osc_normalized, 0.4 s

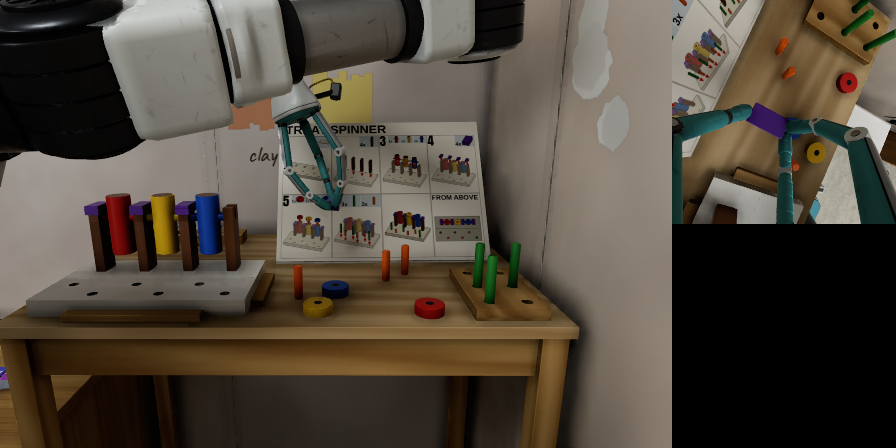R 432 -363 143, -8 -35 -94, -100 -1 9, 28, tips 0 -45 200, 7 5 199, -5 5 201. Camera -298 -439 287, 97 9 -24, 9 -100 -1

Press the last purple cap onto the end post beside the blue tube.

[-0.101, 0.536, 0.152, 0.075, 0.031, 0.051, 0.85, 0.000, 0.000, 0.000, 0.000, 0.000, 0.000, 0.000, 0.000, 0.000]
